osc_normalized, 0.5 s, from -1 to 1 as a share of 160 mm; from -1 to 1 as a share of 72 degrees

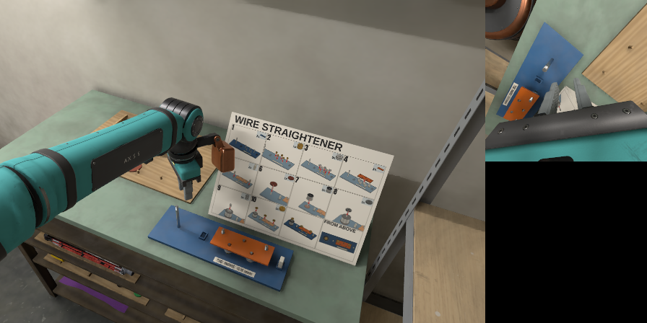R 561 -235 113, 0 -1 -100, 88 48 0, 29. Camera -41 -347 763, 74 -4 -67, 1 -100 7

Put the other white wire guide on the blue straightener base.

[0.363, 0.532, 0.009, -0.005, -0.001, 0.288, 0.47]
